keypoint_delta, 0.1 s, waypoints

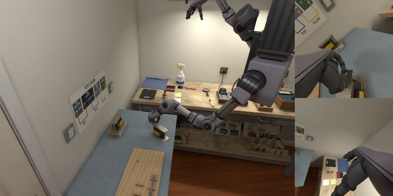R 343 130 1395, 0 100 0, -74 0 67, 96, tips 15 -12 123, 26 105 124, 5 106 125, -16 106 122, -40 102 103. L 36 865 1104, 0 100 0, 96 0 -28, 0, tips 15 -35 109, 21 -54 110, 5 -43 68, -11 -40 60, -27 -38 55. Base. Camera 1857, -1 50 87, 100 2 0

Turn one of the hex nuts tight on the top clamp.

R500500500 L498500503492500489509500512t502490496i499510494m500500496r500499498l500499498 B500500500
